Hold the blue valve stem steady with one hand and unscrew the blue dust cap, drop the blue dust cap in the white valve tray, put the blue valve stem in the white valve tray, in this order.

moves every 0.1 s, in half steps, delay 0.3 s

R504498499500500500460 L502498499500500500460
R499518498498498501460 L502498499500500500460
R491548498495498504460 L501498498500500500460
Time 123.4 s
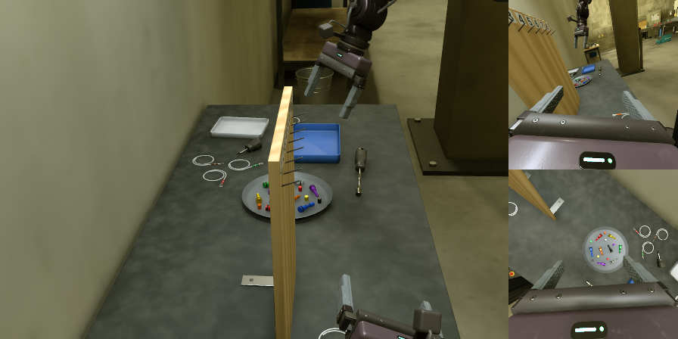C529 R535615528459590487445487582110e604488528 L540632392509507599593536489110e595569304

R485574500491496505500 L502500499500500500460
R482588501489494505500 L502500501500500500460
R482592501487496506460 L502498501500500500460
R483590499487496506460 L501498498500500500460
R484588494490496507460 L503498497501500502471
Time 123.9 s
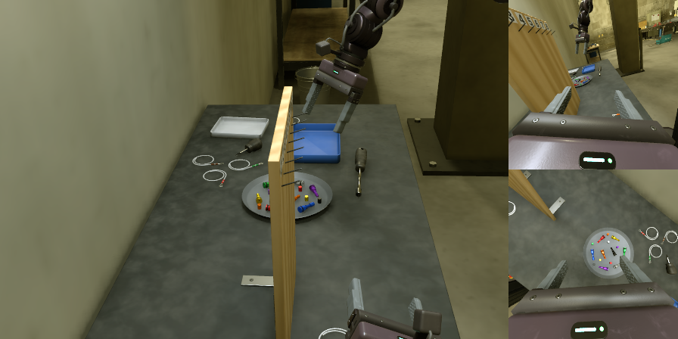C529 R532630528457588479442491581083e598502538 L540632392509507599593536489066e595569304

R483590492490496507500
R481590493489494505500
R481590491489494505500
R485578490491496505500
R488560489493498504500
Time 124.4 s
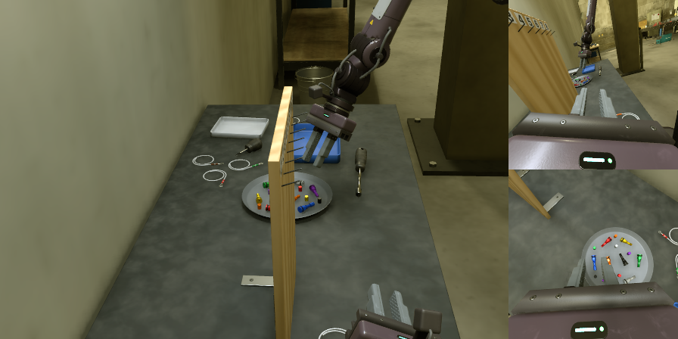C529 R526656527454582467438497579028e594530546 L541632392509507599593536489022e595569303

R493536491495498504500
hold
hold
R502498499
hold
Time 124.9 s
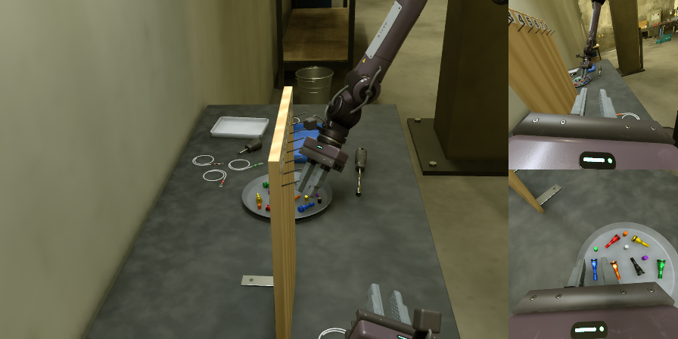C529 R523671526452579460436500577028e593548545 L540632392509507599593536489022e595569303

hold
hold
hold
R504494499 L505498496
hold
hold
